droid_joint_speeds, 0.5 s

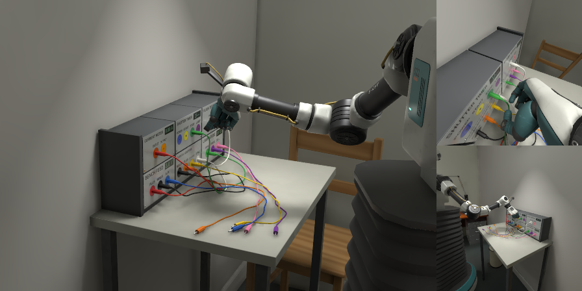R joints 15 47 89 11 -87 112, 468 -610 167, 49 -1 -87, -26 -96 -13, 7, tips 18 31 106, 18 63 108, 7 44 74, -10 41 66, -22 39 59. Torso joints 439. Base. Camera 393 963 621, 3 -95 -30, -100 -4 2

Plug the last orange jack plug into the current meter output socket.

[-0.46, -0.06, 0.53, -0.01, 0.30, -0.21, 0.93, 0.000, 0.000, 0.000, 0.000, 0.000, 0.000, 0.000, 0.000, 0.000, 0.000, 0.000, 0.000, 0.000, 0.000, 0.000, 0.000, 0.000, 0.000, 0.000]
